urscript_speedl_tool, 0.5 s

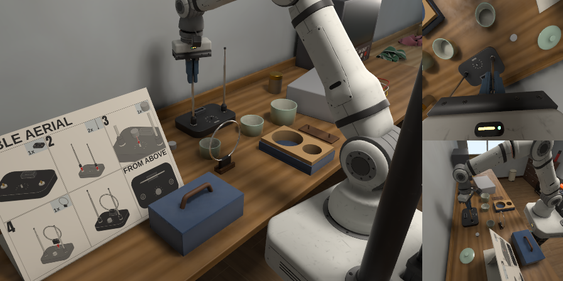R -59 456 1124, 0 100 1, -95 0 -30, 7. Camera 652, 0 52 85, 100 0 0

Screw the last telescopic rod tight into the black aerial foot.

speedl(in_tool([0.000, 0.001, 0.000, 0.00, 0.02, 2.12]), a=5)
rq_move(255)
